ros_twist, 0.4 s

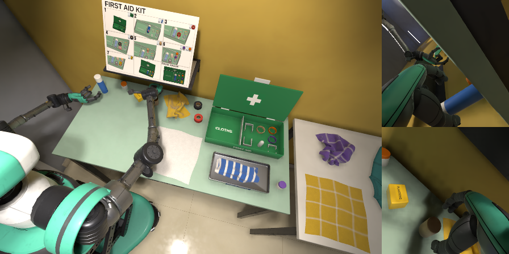R 723 -68 89, 12 4 -99, 95 28 12, 66, tips 15 6 124, 24 88 125, 6 88 125, -10 40 66, -22 39 59. L 639 304 69, 96 -27 1, 27 96 0, 73, tips 15 -3 124, 24 -90 125, 6 -91 125, -10 -40 66, -22 -39 59. Base. Camera 98 -473 1019, 47 12 -87, 33 -94 5

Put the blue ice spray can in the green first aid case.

right_twist: {linear: {x: 0.010, y: 0.005, z: -0.018}, angular: {x: 0.00, y: 0.00, z: 0.00}}
right_gripper: {position: 0.066}
right_thumb: {thumb_x: 0.000, thumb_y: 0.000, thumb_z: 0.000}
right_index: {index_x: 0.000, index_y: 0.000, index_z: 0.000}
right_middle: {middle_x: 0.000, middle_y: 0.000, middle_z: 0.000}
right_ring: {ring_x: 0.000, ring_y: 0.000, ring_z: 0.000}
right_little: {little_x: 0.000, little_y: 0.000, little_z: 0.000}
left_twist: {linear: {x: 0.024, y: -0.007, z: 0.002}, angular: {x: 0.00, y: 0.00, z: 0.00}}
left_gripper: {position: 0.073}
left_thumb: {thumb_x: 0.000, thumb_y: 0.000, thumb_z: 0.000}
left_index: {index_x: 0.000, index_y: 0.000, index_z: 0.000}
left_middle: {middle_x: 0.000, middle_y: 0.000, middle_z: 0.000}
left_ring: {ring_x: 0.000, ring_y: 0.000, ring_z: 0.000}
left_little: {little_x: 0.000, little_y: 0.000, little_z: 0.000}
cmd_vel: {linear: {x: 0.000, y: 0.000}, angular: {z: 0.000}}
